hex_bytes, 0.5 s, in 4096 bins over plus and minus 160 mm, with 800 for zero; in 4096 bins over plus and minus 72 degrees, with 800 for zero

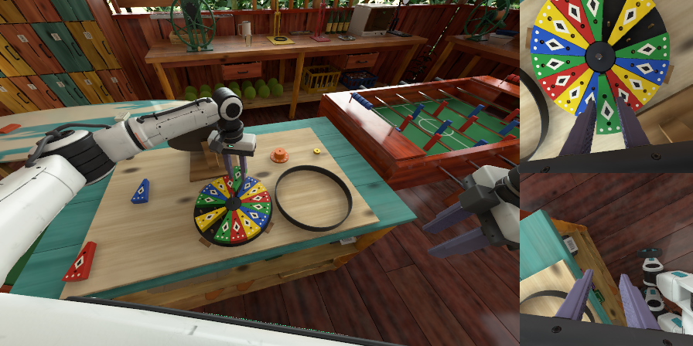R 378 375 138, 0 100 0, -38 0 -93, 45. L -79 461 393, 0 100 -1, -99 0 16, 34. Base. Head 7 49. Camera 558, 0 75 66, 100 0 0

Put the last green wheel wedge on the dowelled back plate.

800800800800800800A6D7FD8058DE800800800CF6800800800800800
